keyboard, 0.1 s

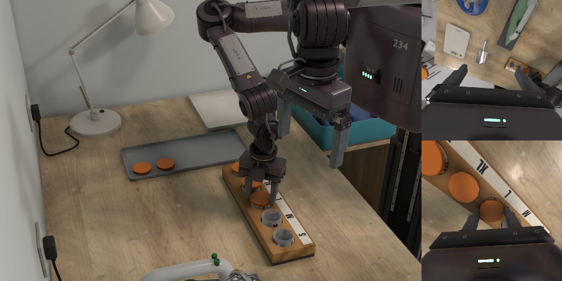R 118 913 1168, -1 100 0, 91 0 -41, 55. L 155 506 787, 0 100 0, -59 0 81, 110. Base. Camera 1774, -1 53 84, 100 1 0

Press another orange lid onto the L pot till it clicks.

R> r1 z10
